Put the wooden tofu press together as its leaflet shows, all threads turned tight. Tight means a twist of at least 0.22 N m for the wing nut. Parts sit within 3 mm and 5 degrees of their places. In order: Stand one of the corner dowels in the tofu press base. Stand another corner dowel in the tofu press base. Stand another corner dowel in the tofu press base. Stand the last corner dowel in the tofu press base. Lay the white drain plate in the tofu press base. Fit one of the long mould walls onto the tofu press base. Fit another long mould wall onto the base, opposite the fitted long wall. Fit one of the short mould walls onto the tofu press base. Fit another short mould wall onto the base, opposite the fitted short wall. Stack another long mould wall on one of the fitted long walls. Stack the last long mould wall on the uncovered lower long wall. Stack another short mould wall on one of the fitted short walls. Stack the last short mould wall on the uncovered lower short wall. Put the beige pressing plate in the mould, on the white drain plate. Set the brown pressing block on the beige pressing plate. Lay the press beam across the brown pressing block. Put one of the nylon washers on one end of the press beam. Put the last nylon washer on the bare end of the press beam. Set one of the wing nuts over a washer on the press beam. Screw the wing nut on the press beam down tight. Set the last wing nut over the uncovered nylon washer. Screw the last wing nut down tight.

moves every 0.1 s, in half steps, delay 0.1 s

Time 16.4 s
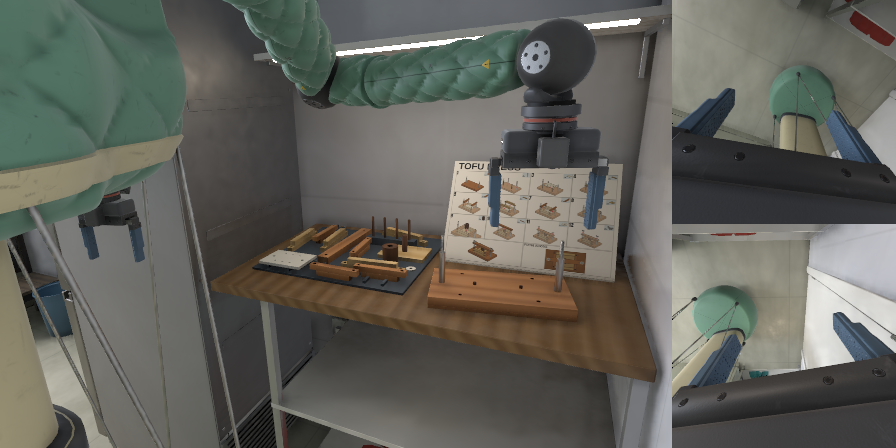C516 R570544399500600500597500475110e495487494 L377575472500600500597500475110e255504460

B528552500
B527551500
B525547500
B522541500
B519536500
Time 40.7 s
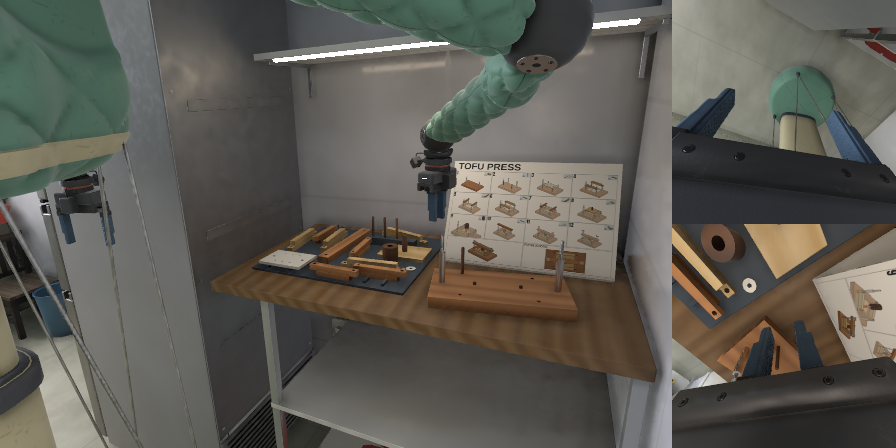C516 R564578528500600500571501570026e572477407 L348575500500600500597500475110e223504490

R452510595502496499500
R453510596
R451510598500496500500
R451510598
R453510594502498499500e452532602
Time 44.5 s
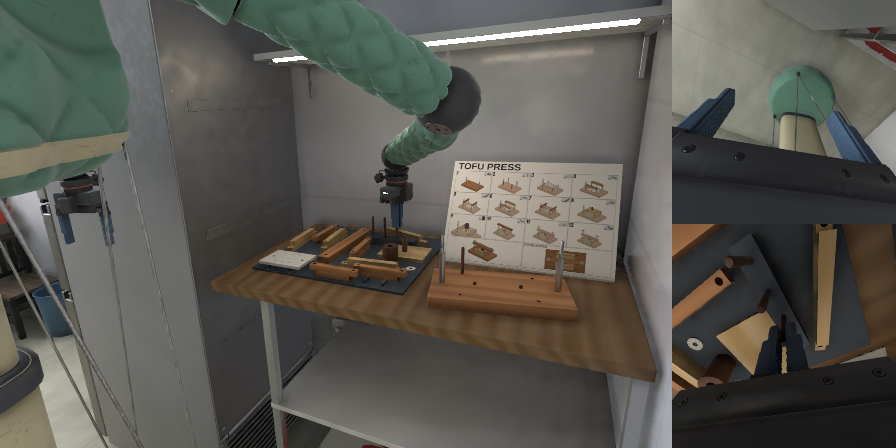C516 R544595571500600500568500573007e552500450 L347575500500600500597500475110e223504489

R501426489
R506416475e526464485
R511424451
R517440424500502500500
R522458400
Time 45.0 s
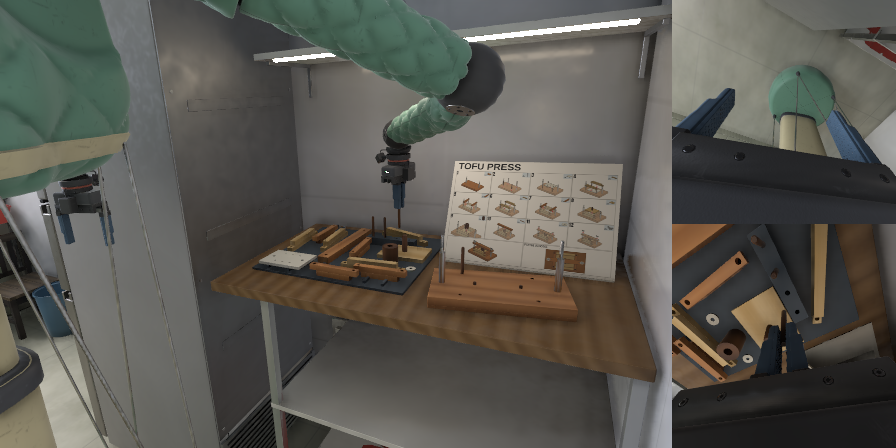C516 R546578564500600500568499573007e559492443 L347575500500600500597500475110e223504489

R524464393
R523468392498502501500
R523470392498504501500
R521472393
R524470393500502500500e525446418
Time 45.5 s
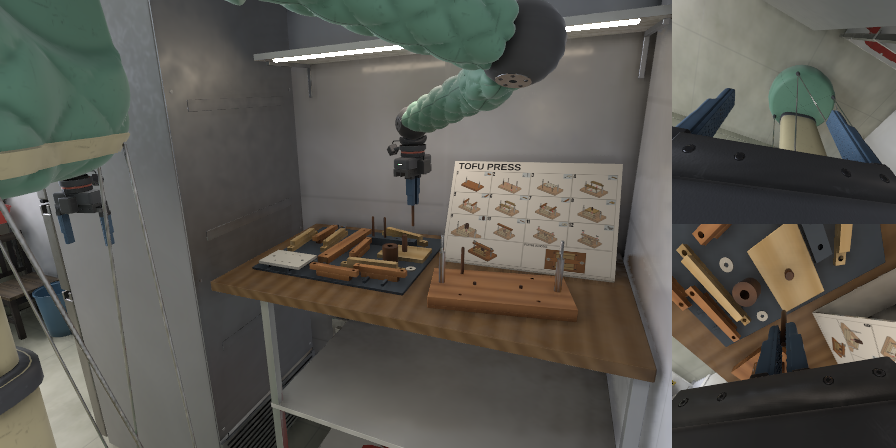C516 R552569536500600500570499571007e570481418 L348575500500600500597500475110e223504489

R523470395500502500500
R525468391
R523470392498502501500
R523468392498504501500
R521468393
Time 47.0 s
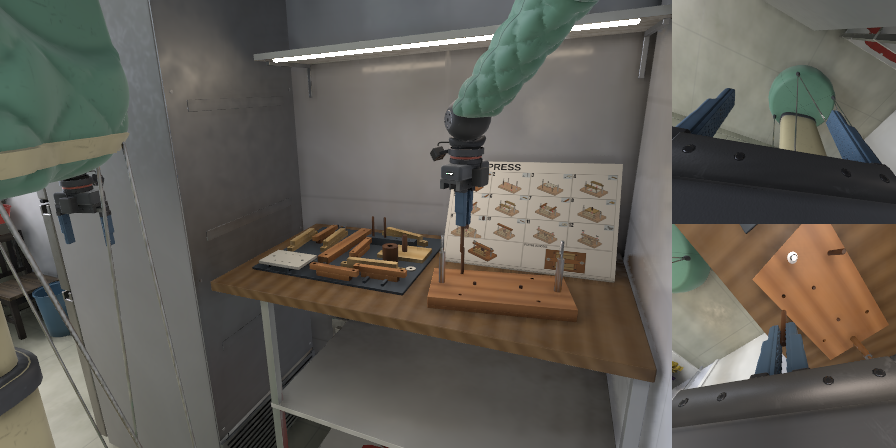C516 R567567473499600500573501568007e575439368 L348575500500600500597500475110e223504490

R498542497
R498542497
R498540497
R496542498
R497542500
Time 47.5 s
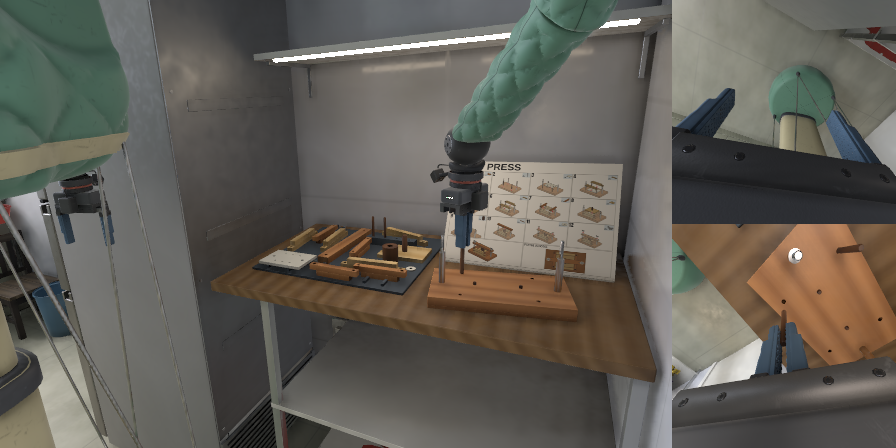C516 R567580472499600500573501568007e575447372 L348575500500600500597500475110e223504489

R498540501
R497540500
R498532497
R498514497
hold
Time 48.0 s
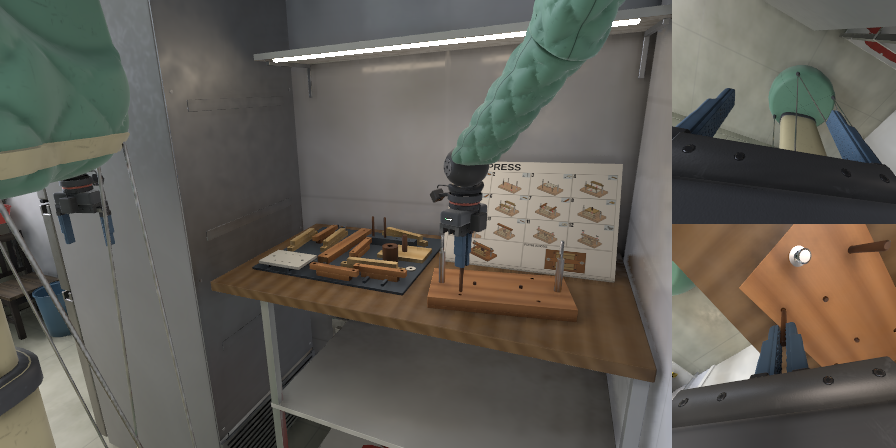C516 R567589472499600500573500568007e575453375 L348575500500600500597500475110e223504489

hold
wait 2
R499500498
R498502497500500497500
hold
R496498498
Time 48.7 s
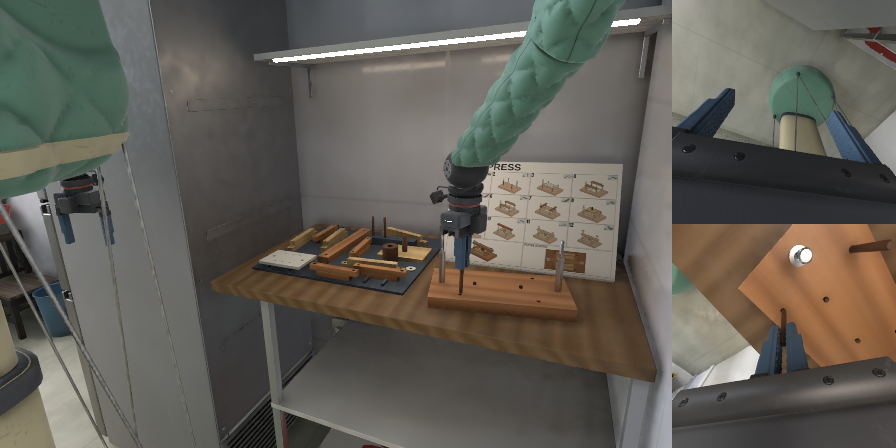C516 R567590472500600500573500568007e575453375 L348575500500600500597500475110e223504489

hold
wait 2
R499500498501500502500
R499504498
R496508498
R496514498
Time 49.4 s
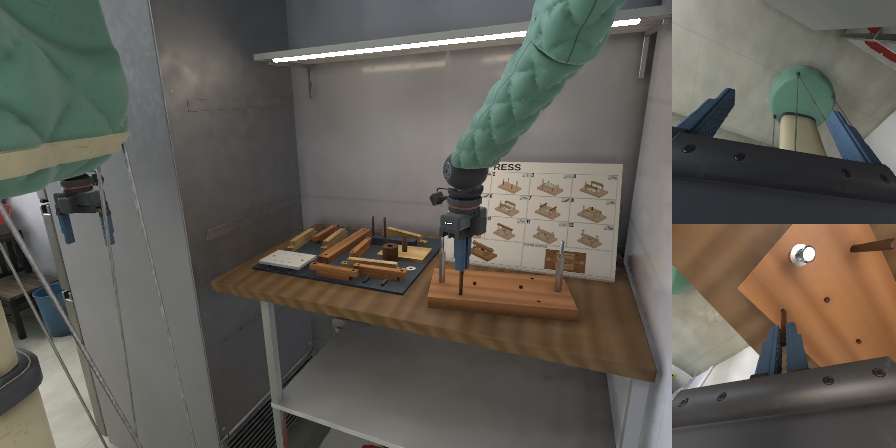C516 R567591472500600501573500568007e575454376 L348575500500600500597500475110e223504489

R499520498
R499518498
R499510498
hold
hold
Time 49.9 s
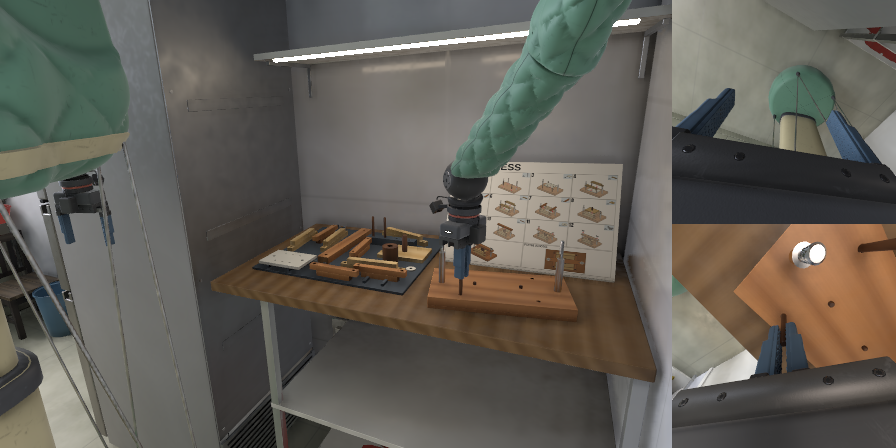C516 R567596472499600501573500568007e575457377 L348575500500600500597500475110e223504489

R496498498499500498519
hold
hold
R499498498
R499492498
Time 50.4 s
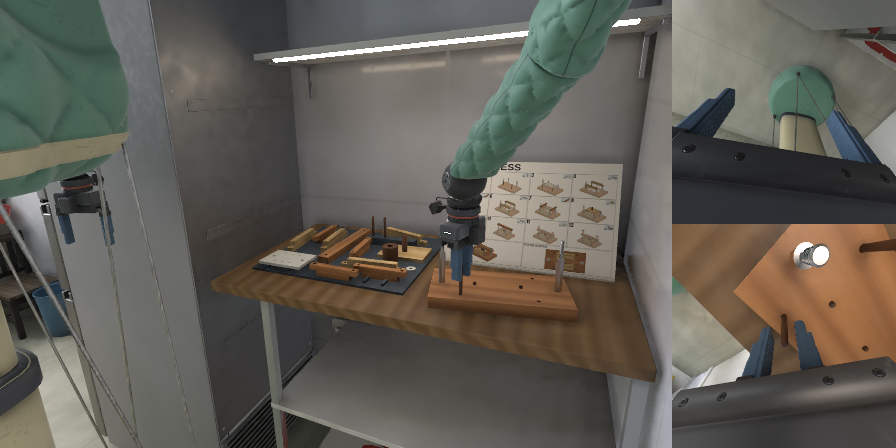C516 R567596472500600500573500568026e575457377 L348575500500600500597500475110e223504490

R499468498
R497440500
R496418501
R496410508
R489416531
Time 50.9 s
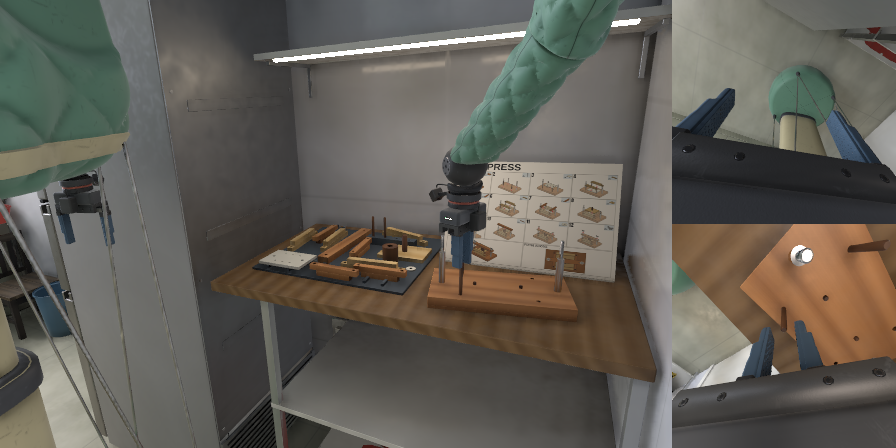C516 R567586472500600500573500568026e575451374 L348575500500600500597500475110e223504489

R478438560
R472470585
R468494600500498500500e503568570
R468508603e501574580
R464506608500496500500
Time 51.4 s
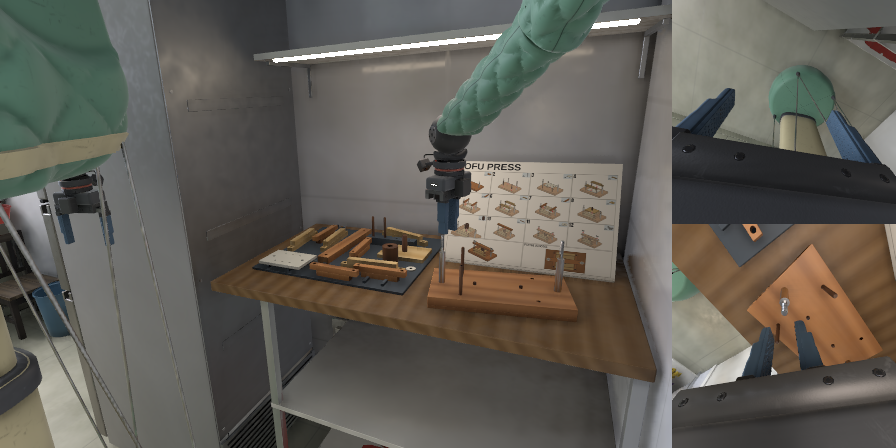C516 R562574488500600500573500569026e576455380 L347575500500600500597500475110e223504490

R462510602
R465508602
R463508604502498499500
R465508605
R465508605502498499500
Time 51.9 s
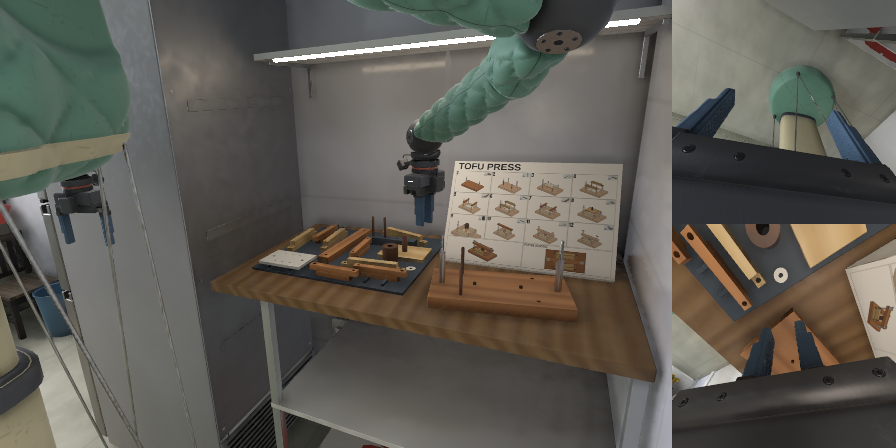C516 R553577517500600500571501570026e574473401 L348575500500600500597500475110e223504489

R466510604
R467508601500496500500e468548603
R465508602
R465508602502498499500
R465510602
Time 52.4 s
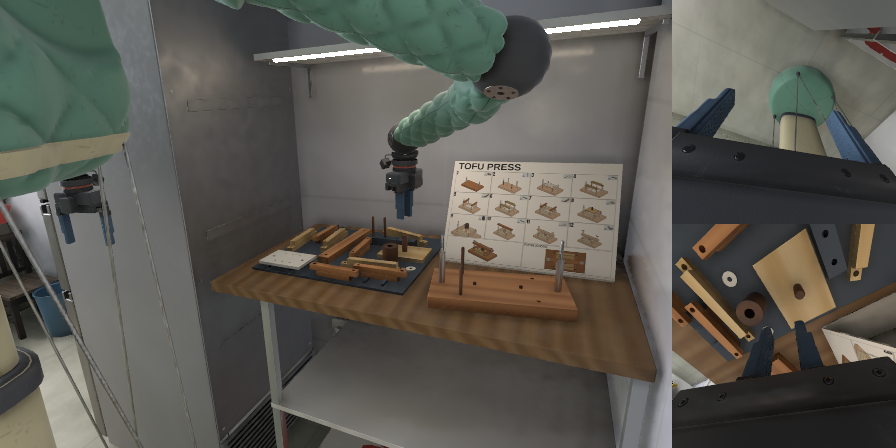C516 R544581548499600500569501572026e564489431 L348575500500600500597500475110e223504489

R467508601500498497500
R465508600
R470510583502498499500
R477512563502498499500
R490506533e472508549
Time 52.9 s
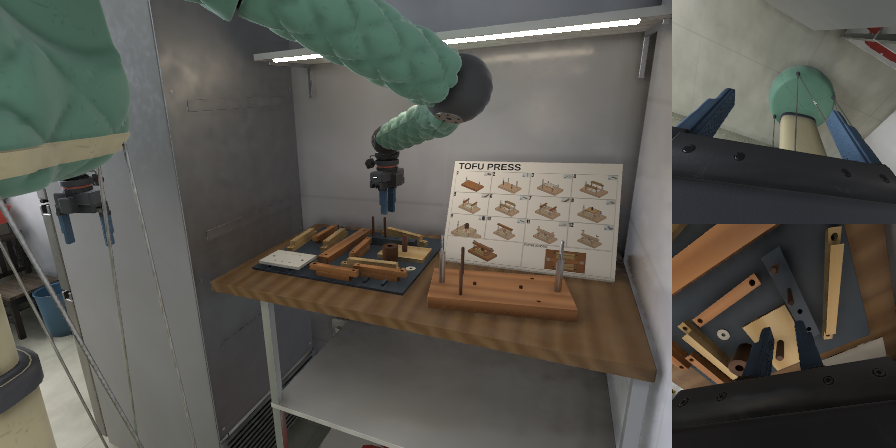C516 R536584571500600500568501573026e555496450 L347575500500600500597500475110e223504489

R496500508
hold
hold
hold
hold
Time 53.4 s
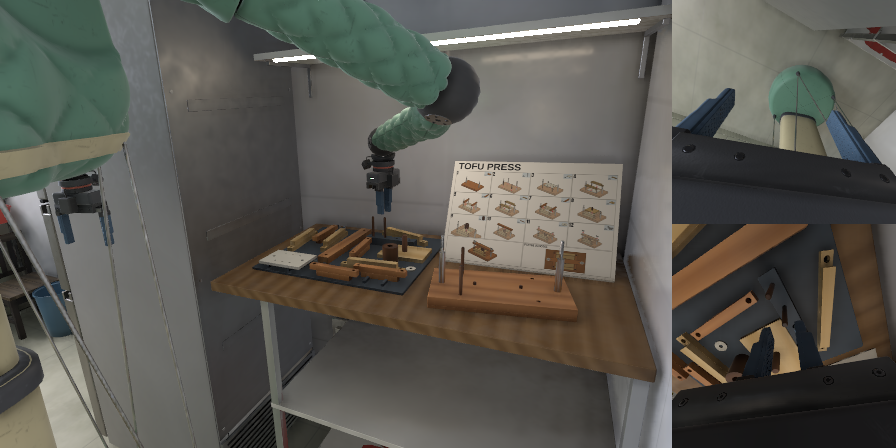C516 R535585576500600500568500573026e552496454 L347575499500600500597500475110e223504489

R500512500
R500524500
R499532498
R500530497
R500530497
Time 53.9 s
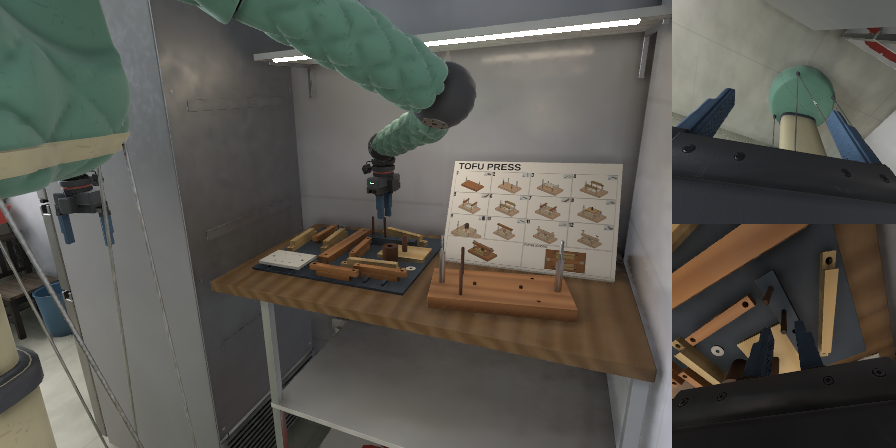C516 R535590576500600500568500573026e551498455 L347575500500600500597500475110e223504489

R500528497
R498516497
hold
hold
hold
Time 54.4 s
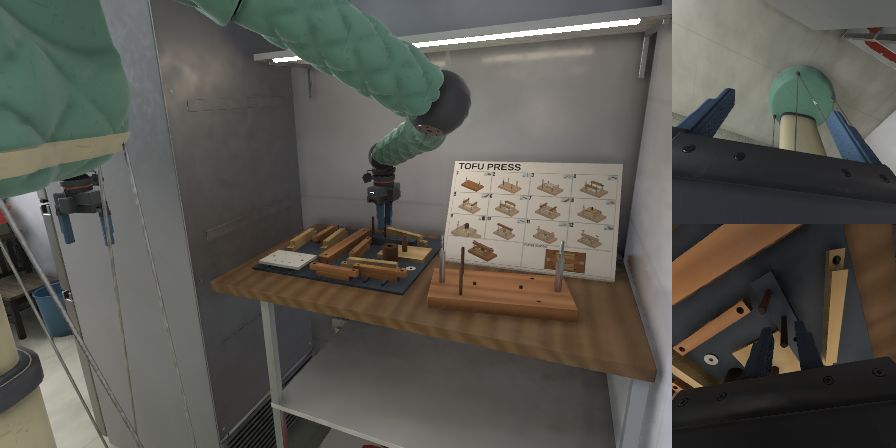C516 R535596576500600500568500573026e549501456 L347575500500600500597500475110e223504489

hold
R500496500500500500474
hold
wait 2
R500492497
R498468497
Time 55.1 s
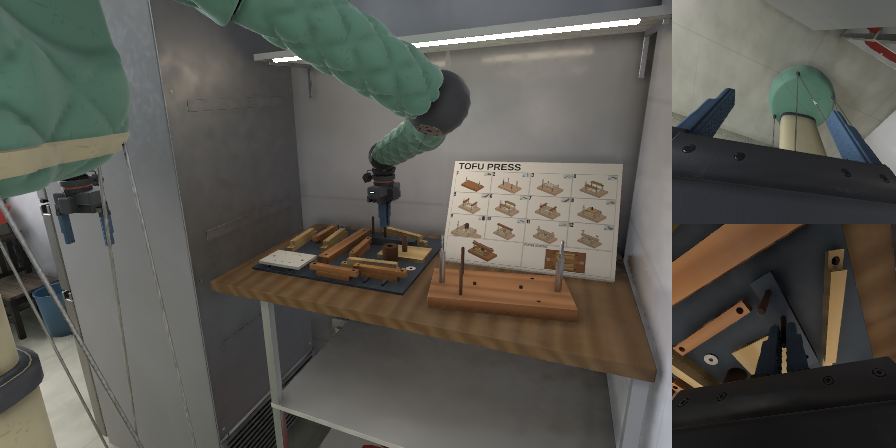C516 R535596576500600500568500573007e549501456 L347575500500600500597500475110e223504489

R499440496
R510422487
R525422471e528464481
R545448448
R562478427500502500500
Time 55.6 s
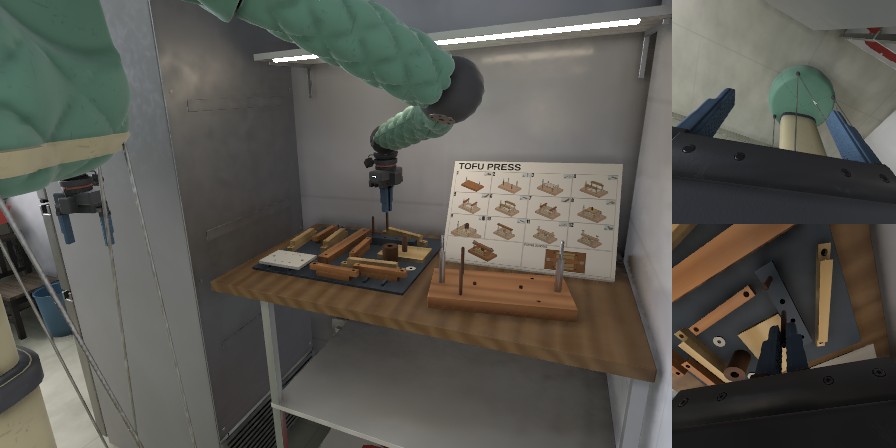C516 R538582573500600500568499573007e555494451 L347575500500600500597500475110e223504489

R574498416
R576504414498502501500
R574508416498502501500
R576508415500504500500
R574506416e524476439
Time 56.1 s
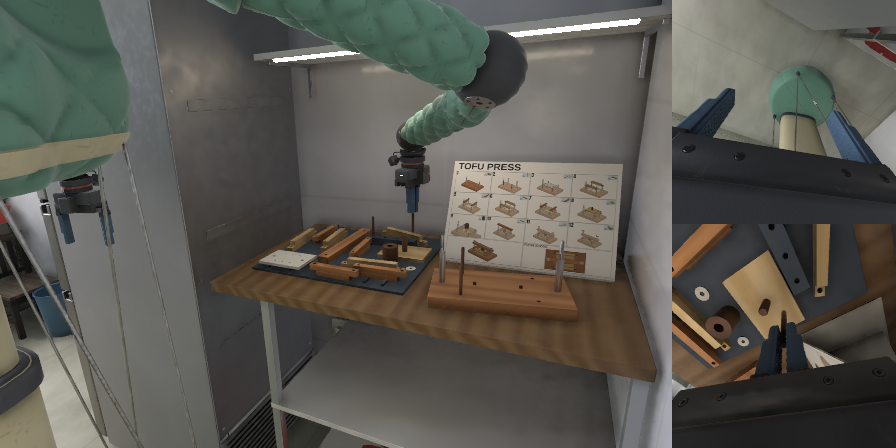C516 R556580553500600500569500572007e564488432 L348575500500600500597500475110e223504489

R574506416500502500500e522472443
R574504416
R574506413500502500500
R571506415500502500500
R574504416500502500500
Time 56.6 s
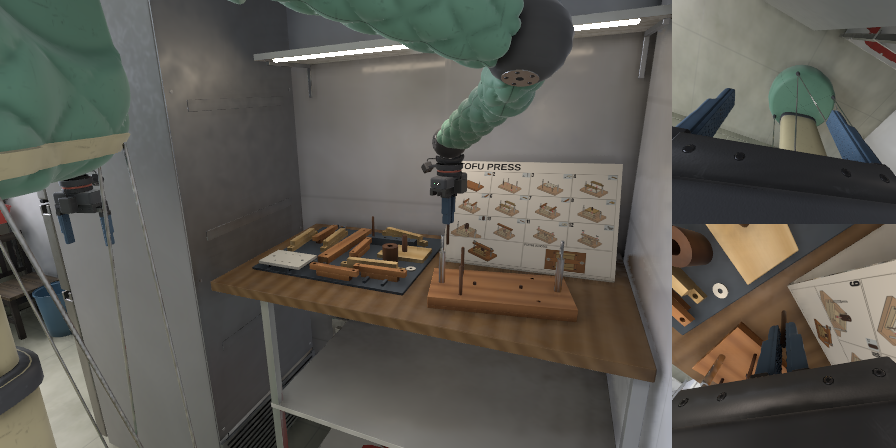C516 R576583531500600500571500571007e571480413 L348575500500600500597500475110e223504489

R571504418500504500500
R572506417
R574506416
R574506416499502498500
R572504417
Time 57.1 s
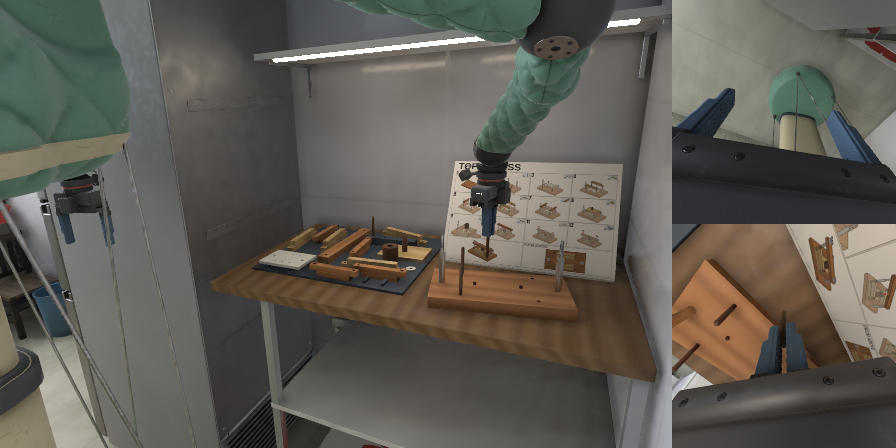C516 R598586507500600500572500569007e574471396 L348575500500600500597500475110e223504489

R570506417500502500500
R558510431500502500500
R547512446
R522508473
R506500491
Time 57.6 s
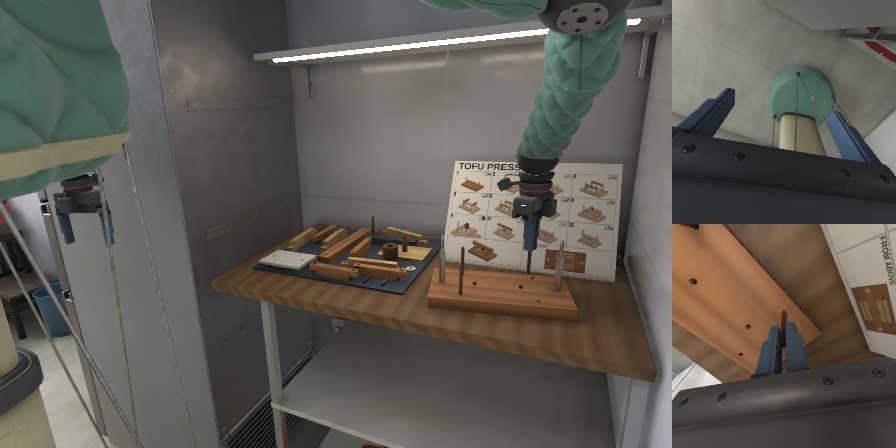C516 R613589490500600500573500568007e575467389 L348575500500600500597500475110e223504489

hold
hold
hold
hold
hold
R498494497
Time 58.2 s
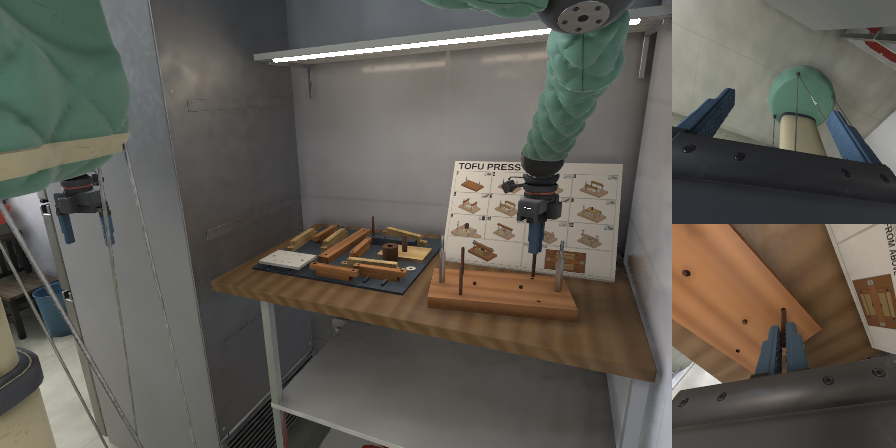C516 R614590489500600499573500568007e575467389 L348575500500600500597500475110e223504489

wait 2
R497496500
hold
R497498500
R497502500502500499500
R497502500
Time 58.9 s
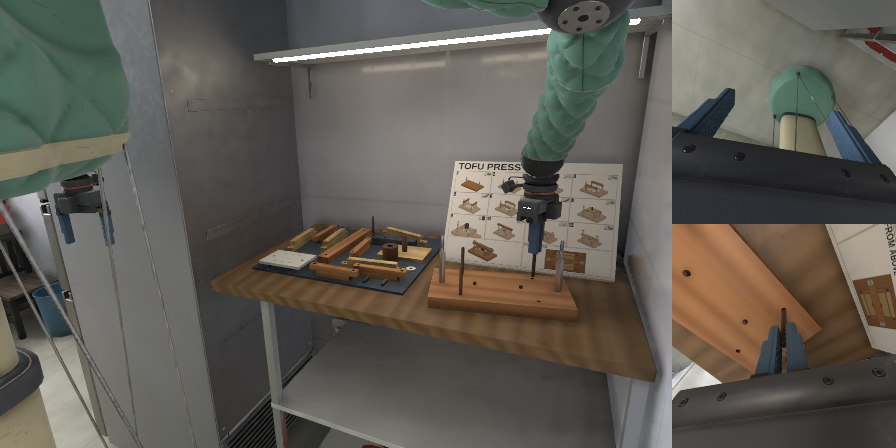C516 R614590489500600500573500568007e575467389 L348575500500600500597500475110e223504489

hold
R496496498
R496496498
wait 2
R499498498
R499500498
R497504500e498510514
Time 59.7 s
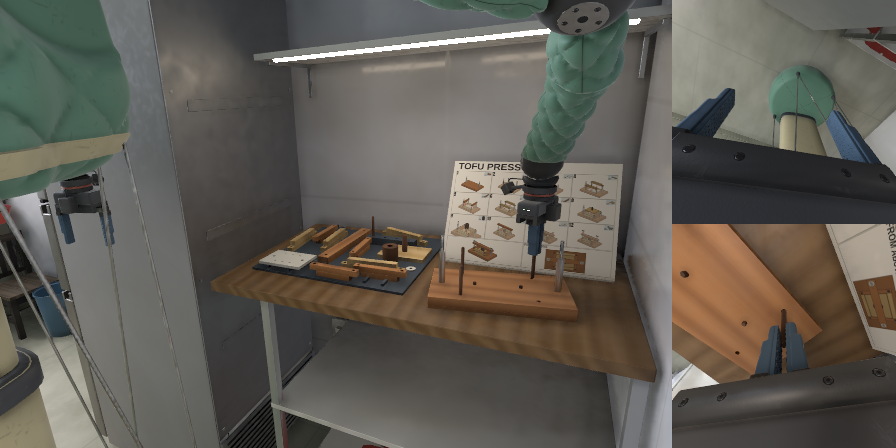C516 R614591489500600500573500568007e575468389 L348575500500600500597500475110e223504489

R496510498e499512518
R497518500
R499520498
R498514497
R498506497
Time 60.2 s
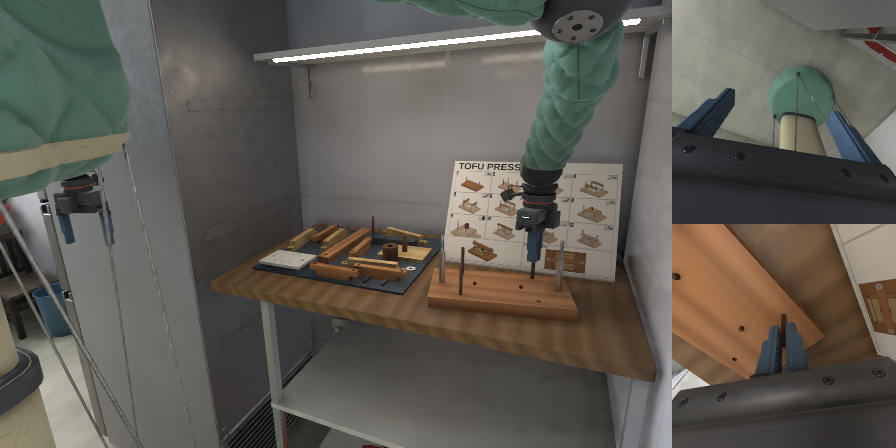C516 R614595489500600500573500568007e574469391 L348575500500600500597500475110e223504489

hold
hold
R499498498500500500519
hold
hold
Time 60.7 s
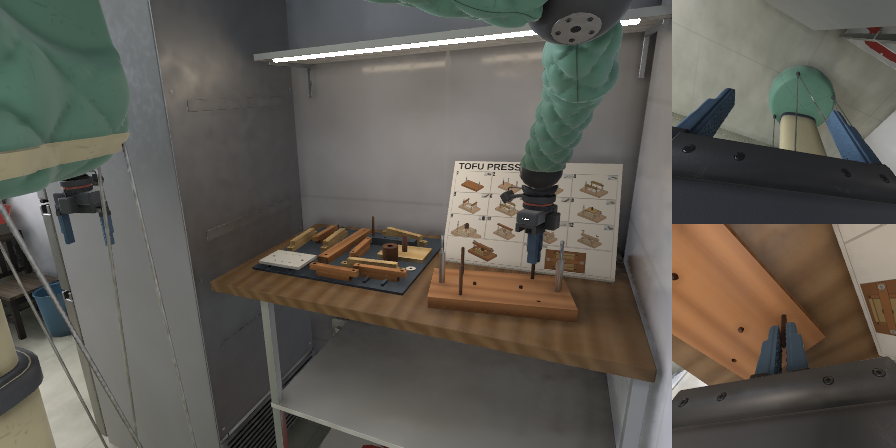C516 R614596489500600500573500568015e574470391 L347575500500600500597500475110e223504489

hold
R496478498
R496450498
R496424501
R491410504
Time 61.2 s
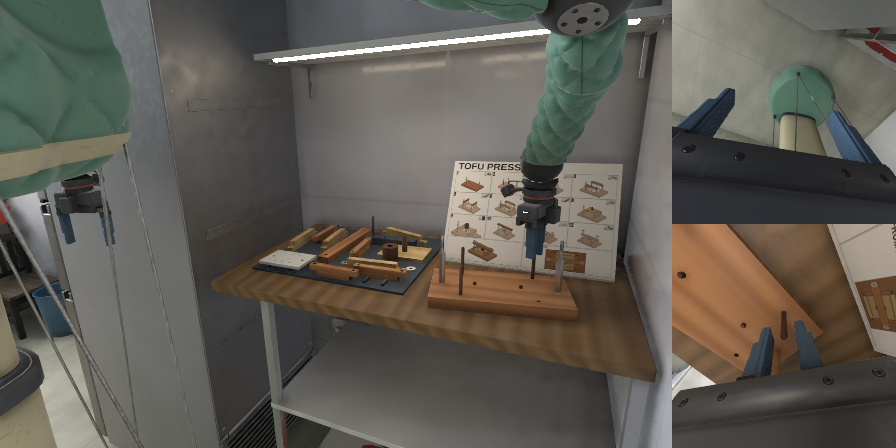C516 R614588489501600500573500568026e575466388 L348575500500600500597500475110e223504489

R476416521
R452440546
R434468565500498500500
R422488579
R421502581500498500500
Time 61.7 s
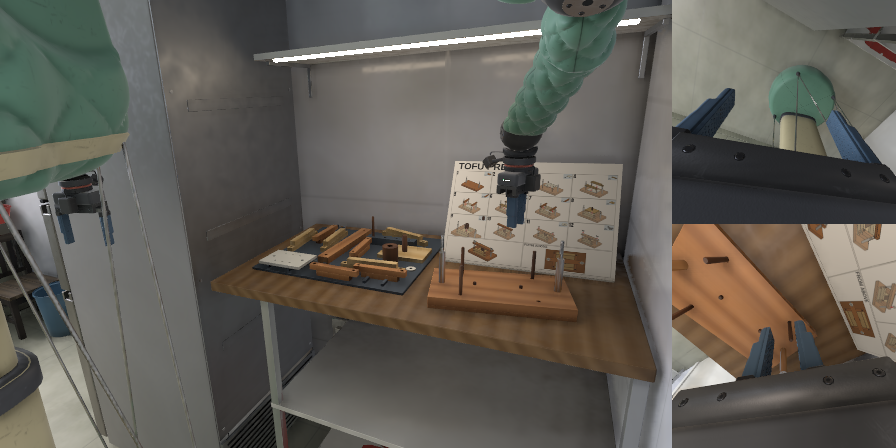C516 R603575500501600500573499569026e576463389 L347575500500600500597500475110e223504489

R420508579e492544562
R418506580500498500500e491544570
R418502580500498500500
R418504578500498500500
R421504578500498500500
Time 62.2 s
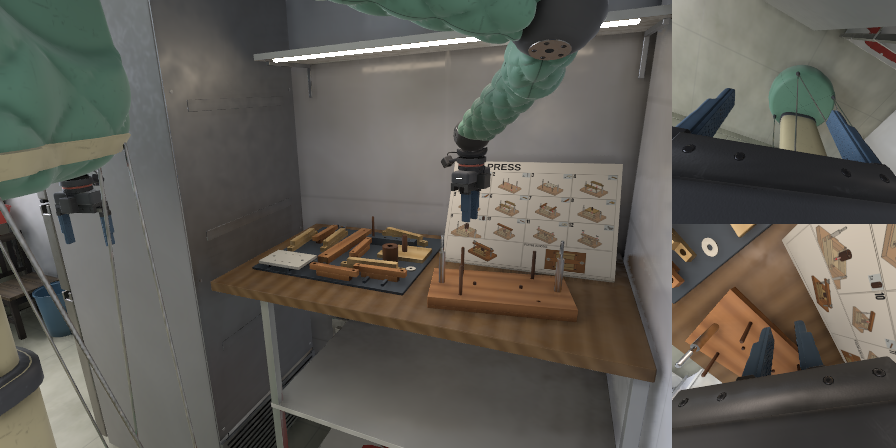C516 R583578522501600500572500570026e574473403 L348575500500600500597500475110e223504489

R420506579
R418506580500498500500
R421506578500496500500
R421504581e469538584
R421504578e466536587
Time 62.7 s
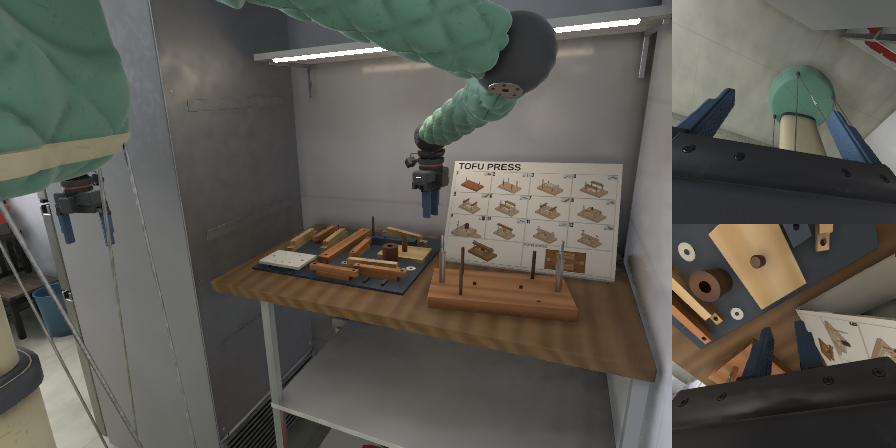C516 R562580543500600500570500571026e568484421 L348575500500600500597500475110e223504489

R420504579502498499500e463536586
R418506580
R421504578500498500500
R418504580
R421506578500498500500
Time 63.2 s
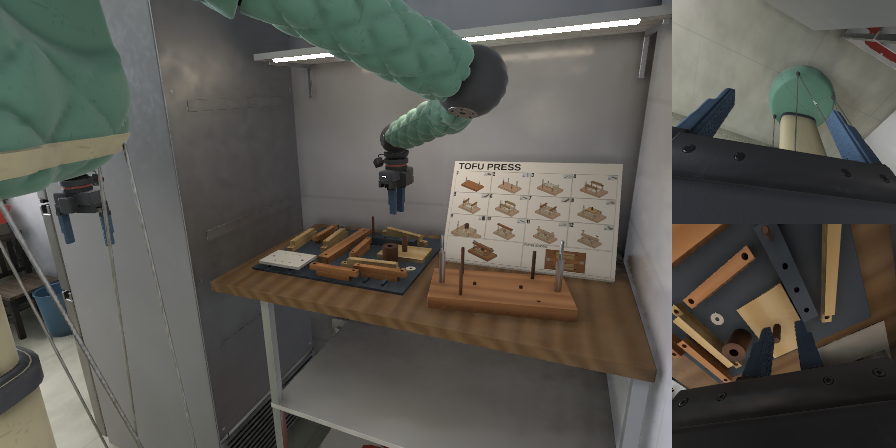C516 R541582565500600499569500572026e559493441 L347575500500600500597500475110e223504489

R427506573
R439508559502498499500
R460508536e464512552
R479504516
R498496501
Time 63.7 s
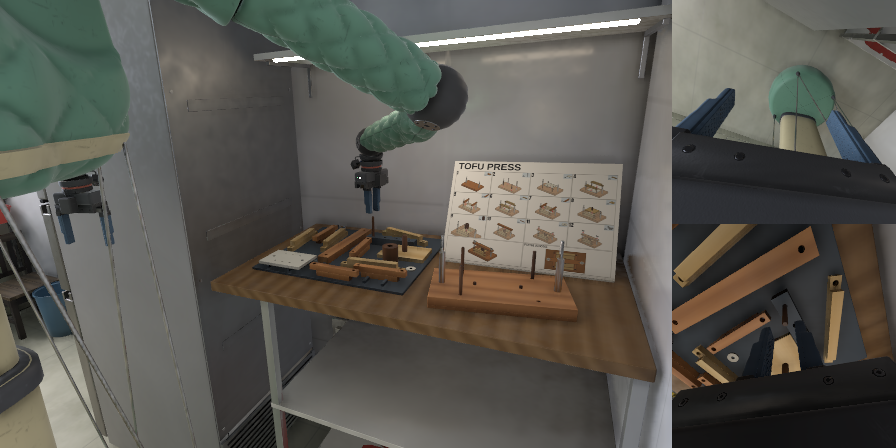C516 R526585580501600499568500573026e549499459 L347575500500600500597500475110e223504489

hold
hold
hold
hold
R502500499
hold
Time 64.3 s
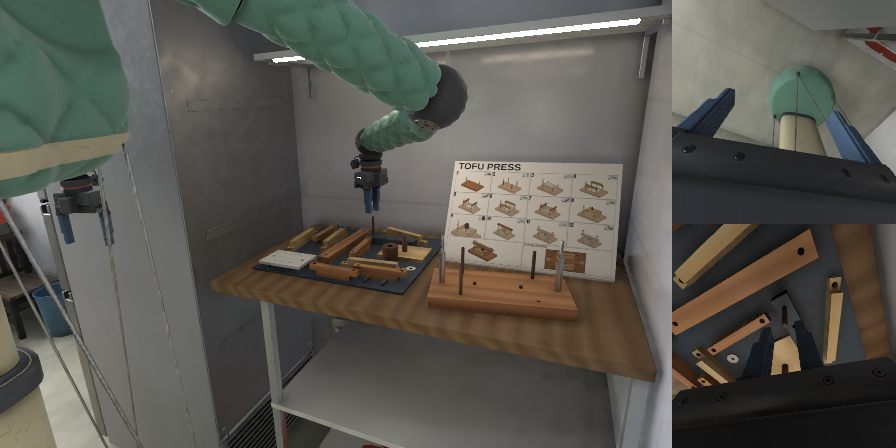C516 R526585580500600500568500573026e548498459 L347575500500600500597500475110e223504489

hold
hold
R500516497501500502500
R500538497
R500548497
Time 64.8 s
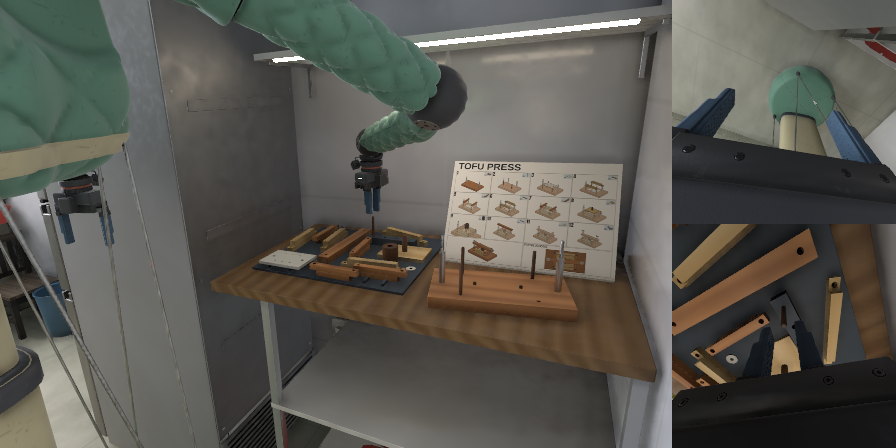C516 R526586580500600500568500573026e548499459 L347575500500600500597500475110e223504489

R497542500
R499526498
hold
hold
hold
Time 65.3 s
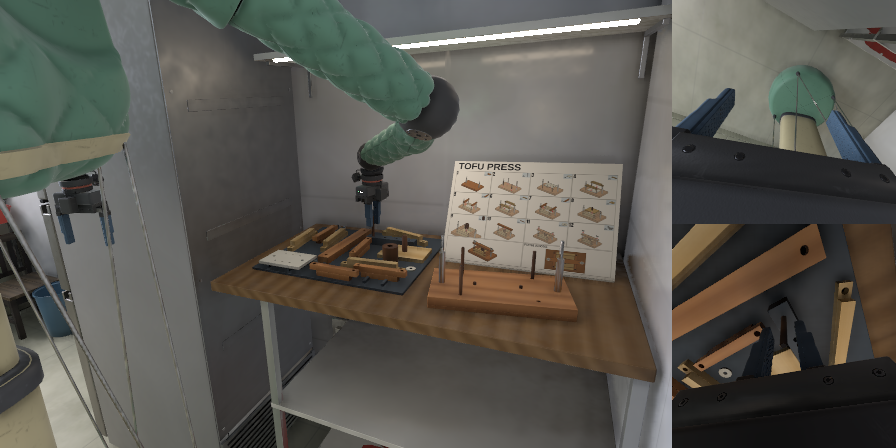C516 R526596581500600500568500573026e545503460 L347575500500600500597500475110e223504489

hold
hold
R500498497500500500474
hold
hold
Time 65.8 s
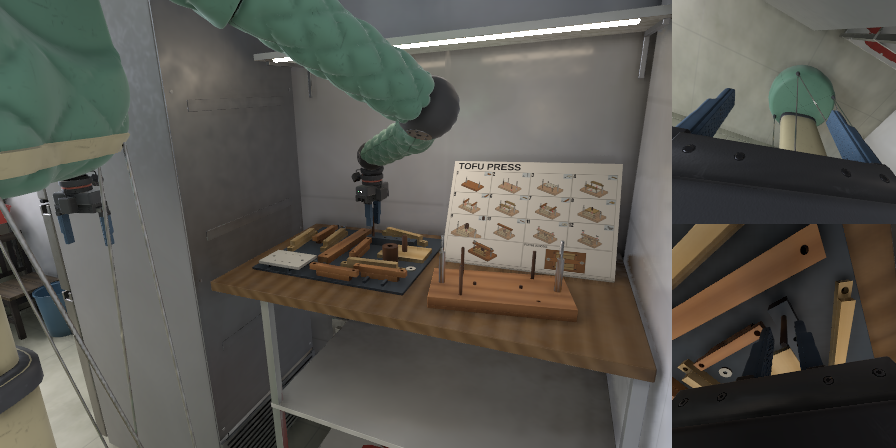C516 R526596580500600500568500573010e545503460 L347575500500600500597500475110e223504489

R499496498
hold
hold
R500480497
R500454497
R506430491
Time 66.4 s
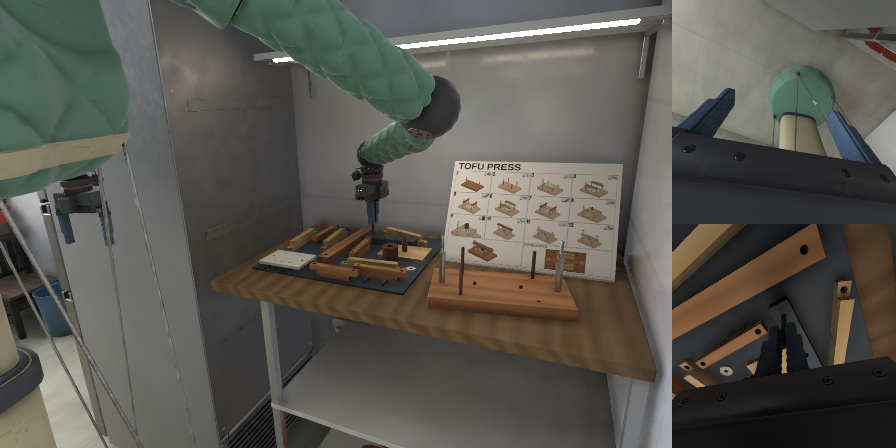C516 R526593580500600500568500573007e546503460 L347575500500600500597500475110e223504489

R513418477e526466488
R528430454
R545452428
R558474411498502501500
R559484407
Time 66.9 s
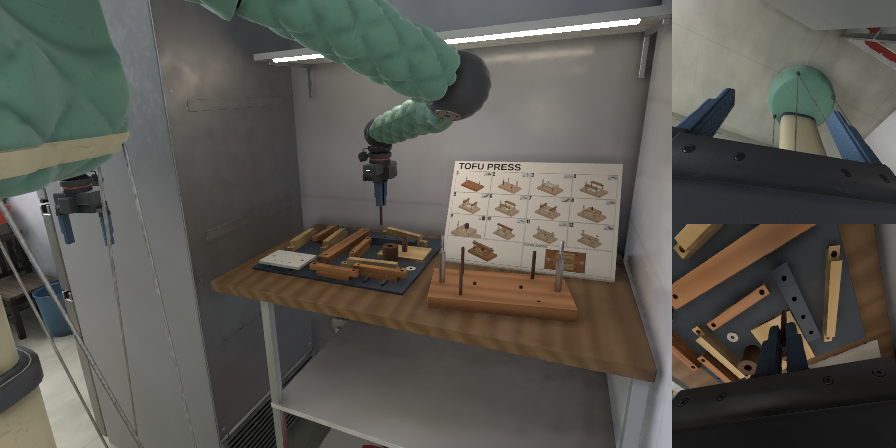C516 R535577567500600500568500573007e558493445 L347575500500600500597500475110e223504489

R561488405500502500500
R561488405
R558488408500502500500
R558486408498502501500e529462430
R558486405498502501500
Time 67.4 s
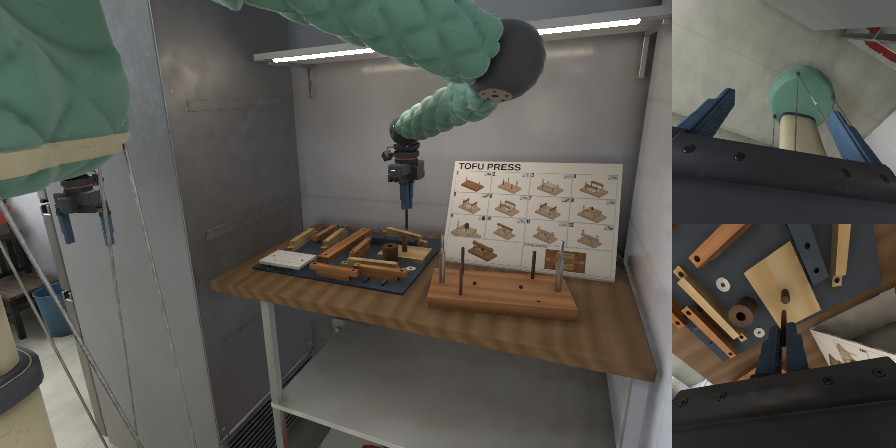C516 R550575545500600501569499572007e567486426 L348575500500600500597500475110e223504489

R558486408
R557488406500502500500
R558486405
R560486404500502500500
R558486408
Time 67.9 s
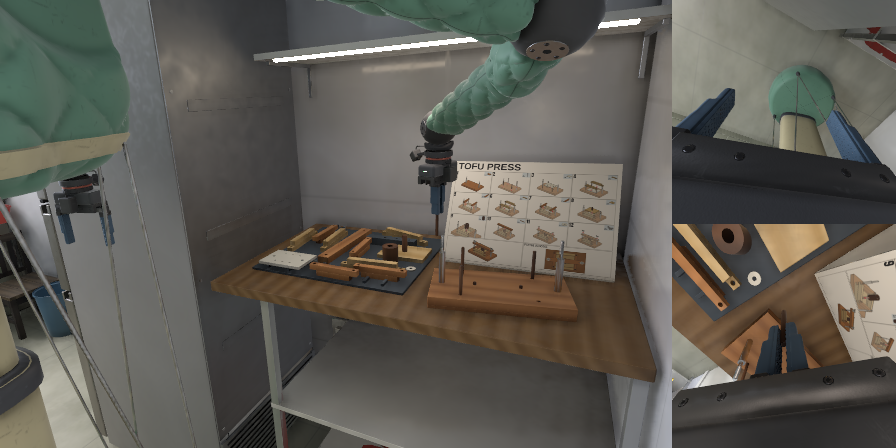C516 R566572520500600500570500571007e574473403 L348575500500600500597500475110e223504489

R561486405500502500500
R560484407500502500500
R558484405
R557486406500502500500
R558486408
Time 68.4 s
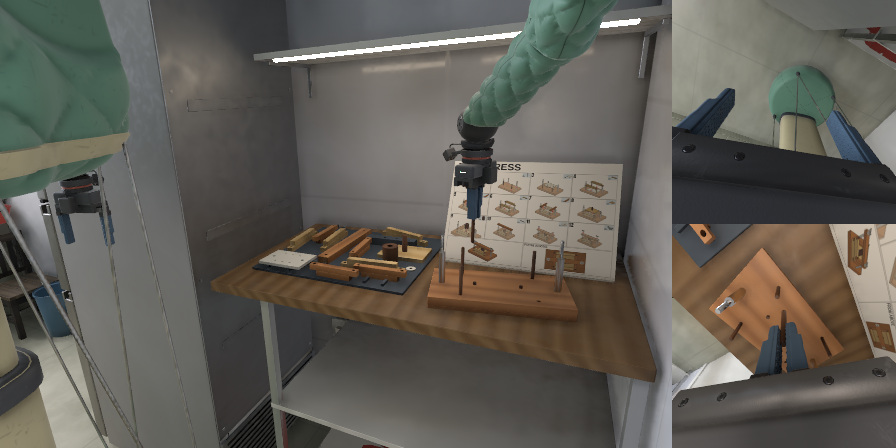C516 R582569496500600500571500570007e576458384 L348575500500600500597500475110e223504489

R558486408498502501500
R558486408
R558486405500502500500
R555494410
R546510422499502498500
